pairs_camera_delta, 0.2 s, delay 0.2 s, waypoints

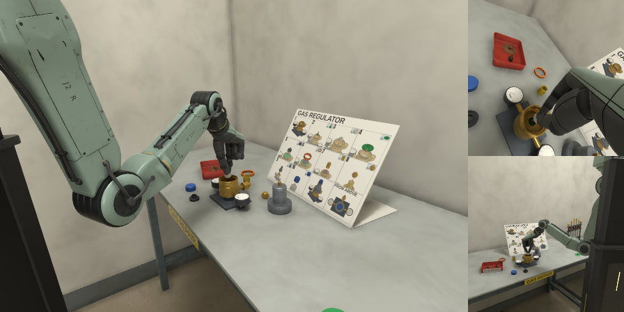R -20 41 907, 6 95 31, 46 -30 83, 0, tips 20 45 148, 22 63 149, 8 54 75, -14 52 67. Base. Camera 1235, -6 -95 -31

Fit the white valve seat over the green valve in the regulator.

position x=+1 y=+16 z=+5 thumb thumb_x=+0 thumb_y=+7 thumb_z=-2 index index_x=+1 index_y=-7 index_z=-3 middle middle_x=+0 middle_y=-1 middle_z=+0 ring ring_x=+0 ring_y=-1 ring_z=+1 | base forward=+0 left=+0 turn_left=+0.0
